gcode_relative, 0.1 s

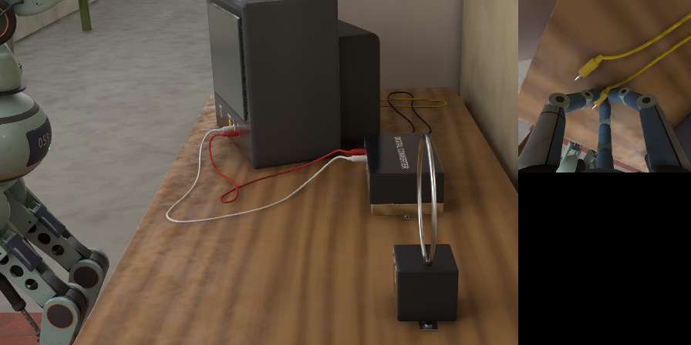R 551 305 14, 1 0 -100, 16 -99 0, 12, tips 0 -16 145, 12 8 144, -11 7 143. Base. Camera 765 -1733 569, -10 93 -35, 99 8 -6

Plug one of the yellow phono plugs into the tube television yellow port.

G91 G1 X-3.7 Y-0.2 Z-0.6 A0.0 B-0.1 C4.0 S9.0
M100 (index) -0.6 -0.8 -1.0
M100 (middle) 1.2 -0.5 -0.4
